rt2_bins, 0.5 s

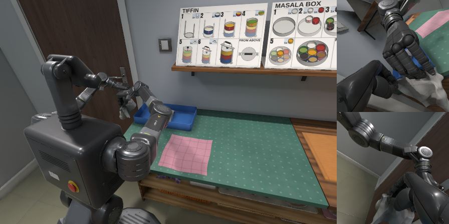R 522 268 914, -2 39 -92, -6 92 39, 0, tips 16 33 124, 22 46 124, 4 46 125, -12 47 122, -28 49 110. L 622 275 914, 22 -23 -95, -35 89 -30, 0, tips 15 -36 123, 20 -45 124, 4 -44 124, -13 -47 122, -28 -49 109. Base. Camera -228 -509 1509, 73 41 -55, 45 -89 -7

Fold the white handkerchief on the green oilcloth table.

0 128 128 128 128 128 128 255 128 128 128 128 128 128 128 128 128 128 128 128 128 128 128 128 128 128 128 129 128 255 128 128 128 128 128 128 128 128 128 128 128 128 128 128 128 128 128 128
